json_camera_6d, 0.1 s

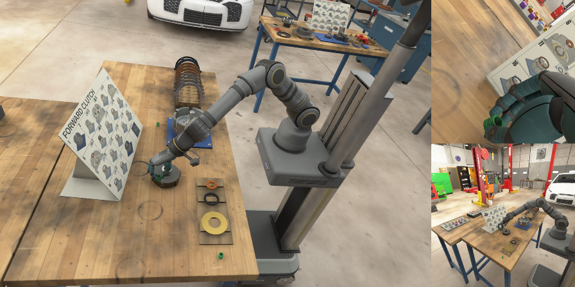R -189 110 944, -17 76 63, -96 0 -27, 7, tips 13 30 104, 20 51 105, 5 48 105. Base. Camera 1660, 17 -76 -63
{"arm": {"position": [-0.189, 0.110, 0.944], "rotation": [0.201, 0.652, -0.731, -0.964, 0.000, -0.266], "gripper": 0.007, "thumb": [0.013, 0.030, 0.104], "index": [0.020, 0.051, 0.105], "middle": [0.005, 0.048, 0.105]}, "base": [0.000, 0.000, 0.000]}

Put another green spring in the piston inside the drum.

{"arm": {"position": [-0.176, 0.062, 0.982], "rotation": [0.056, 0.648, -0.759, -0.984, -0.091, -0.150], "gripper": 0.000, "thumb": [0.013, 0.038, 0.101], "index": [0.019, 0.047, 0.104], "middle": [0.005, 0.044, 0.104]}, "base": [0.000, 0.000, 0.000]}
